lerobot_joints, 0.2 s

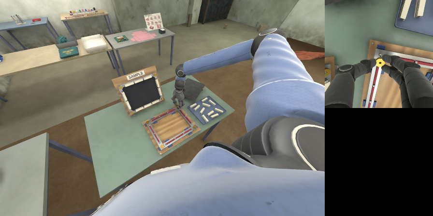R joints 91 55 -122 105 -61 -7 -57, 659 -412 77, -3 -1 -100, -96 -27 3, 13, tips 0 -18 176, 15 18 177, -15 18 177. Torso joints 914. Base. Camera 126 -38 872, 56 -23 -80, -39 -92 0
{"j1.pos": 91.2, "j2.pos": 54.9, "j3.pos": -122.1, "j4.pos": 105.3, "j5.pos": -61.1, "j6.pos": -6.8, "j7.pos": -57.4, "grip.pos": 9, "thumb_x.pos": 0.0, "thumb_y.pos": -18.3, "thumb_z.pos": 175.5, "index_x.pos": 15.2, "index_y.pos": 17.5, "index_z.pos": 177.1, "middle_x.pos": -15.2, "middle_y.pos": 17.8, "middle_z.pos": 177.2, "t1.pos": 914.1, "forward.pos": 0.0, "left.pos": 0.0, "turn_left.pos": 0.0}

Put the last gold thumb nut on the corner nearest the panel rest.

{"j1.pos": 91.0, "j2.pos": 55.1, "j3.pos": -122.2, "j4.pos": 104.4, "j5.pos": -60.9, "j6.pos": -6.0, "j7.pos": -58.4, "grip.pos": 0, "thumb_x.pos": 0.0, "thumb_y.pos": -9.9, "thumb_z.pos": 172.4, "index_x.pos": 15.2, "index_y.pos": 11.6, "index_z.pos": 175.2, "middle_x.pos": -15.2, "middle_y.pos": 10.1, "middle_z.pos": 174.5, "t1.pos": 914.1, "forward.pos": 0.0, "left.pos": 0.0, "turn_left.pos": 0.0}
